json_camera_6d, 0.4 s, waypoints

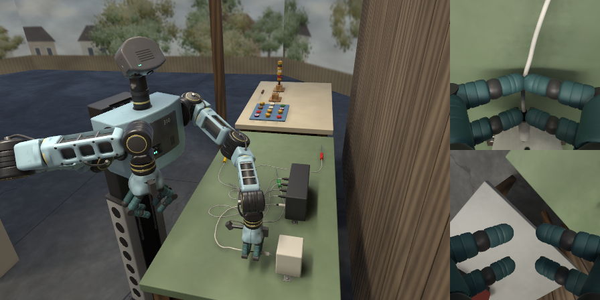R -191 167 860, 4 89 46, 85 -28 45, 18, tips 19 -17 109, 19 17 109, -19 17 109, -19 -17 109. L 97 351 1100, 6 88 47, 27 -47 84, 0, tips 19 6 109, 19 -7 110, -19 -9 108, -19 8 108. Base. Camera 853, -5 -88 -47
{"right": {"position": [-0.191, 0.167, 0.860], "rotation": [-0.523, -0.373, 0.766, 0.851, -0.276, 0.446], "gripper": 0.018, "thumb": [0.019, -0.017, 0.109], "index": [0.019, 0.017, 0.109], "middle": [-0.019, 0.017, 0.109], "ring": [-0.019, -0.017, 0.109]}, "left": {"position": [0.097, 0.351, 1.100], "rotation": [-0.960, -0.080, 0.269, 0.275, -0.465, 0.842], "gripper": 0.000, "thumb": [0.019, 0.006, 0.109], "index": [0.019, -0.007, 0.110], "middle": [-0.019, -0.009, 0.108], "ring": [-0.019, 0.008, 0.108]}, "base": [0.000, 0.000, 0.000]}

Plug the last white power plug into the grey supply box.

{"right": {"position": [-0.191, 0.167, 0.860], "rotation": [-0.523, -0.374, 0.766, 0.851, -0.276, 0.446], "gripper": 0.018, "thumb": [0.019, -0.017, 0.109], "index": [0.019, 0.017, 0.109], "middle": [-0.019, 0.017, 0.109], "ring": [-0.019, -0.018, 0.109]}, "left": {"position": [0.100, 0.352, 1.101], "rotation": [-0.959, -0.074, 0.274, 0.276, -0.461, 0.843], "gripper": 0.000, "thumb": [0.019, 0.000, 0.106], "index": [0.019, 0.000, 0.105], "middle": [-0.019, -0.004, 0.105], "ring": [-0.019, 0.003, 0.105]}, "base": [0.000, 0.000, 0.000]}
